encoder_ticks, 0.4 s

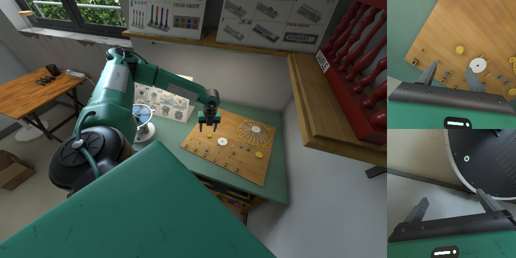R joints -52 10 -5 78 8 -26 44, -81 -305 435, 0 1 -100, 64 77 1, 110. L joints 93 63 -117 108 -96 67 93, 519 368 888, 0 1 -100, 73 -69 -1, 65. Torso joints 684. Base. Head 46 49. Camera 106 57 1473, 46 47 -75, 72 -70 0
1461,2167,1993,2940,2134,1752,2547,110,3109,2761,715,3276,951,2809,3105,65,684,0,0,2048,2570,2601

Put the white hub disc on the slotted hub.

1457,2166,1994,2944,2133,1751,2547,110,3064,2603,715,3169,963,2762,3001,66,682,0,0,2048,2569,2601
